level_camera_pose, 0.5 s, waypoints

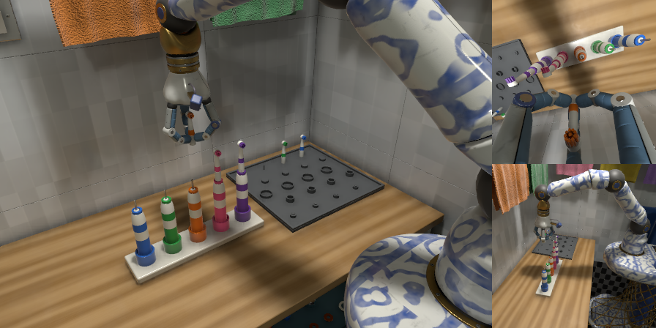R -119 338 692, 1 100 1, -98 0 19, 8, tips 0 -13 132, 10 6 132, -10 6 132. Base. Camera 567, -1 50 87, 100 2 0
R470585423501600501402500519008t500500500i500500500m500500500 B500500500

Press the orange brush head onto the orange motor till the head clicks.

R471591409501600500402501519000t500506496i493496495m508495495
